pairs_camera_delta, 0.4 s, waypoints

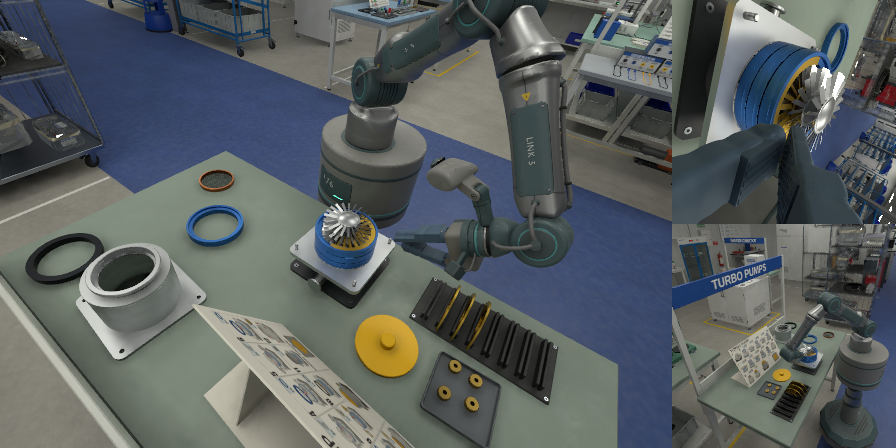R 140 30 653, -72 3 69, -38 -85 -37, 2. Base. Camera 647, 10 -72 -69

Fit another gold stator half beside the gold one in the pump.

position x=+64 y=+41 z=+0 rotation rx=-11.9 ry=+12.1 rz=-15.1 grip=+7 | base forward=+0 left=+0 turn_left=+0.0
